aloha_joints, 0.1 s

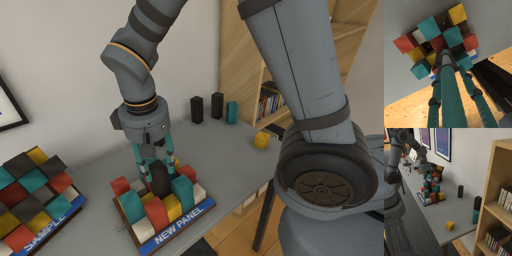R joints -60 36 19 118 -20 47 3, 448 248 171, 8 -6 -99, 24 -97 8, 52. Torso joints 832. Base. Camera 89 398 557, 65 -49 -57, -63 -77 -5
[-1.048, 0.622, 0.328, 2.053, -0.352, 0.829, 0.059, 0.41, 0.832, 0.000, 0.000, 0.000]

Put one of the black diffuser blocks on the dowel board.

[-1.049, 0.625, 0.332, 2.060, -0.348, 0.813, 0.063, 0.25, 0.832, 0.000, 0.000, 0.000]
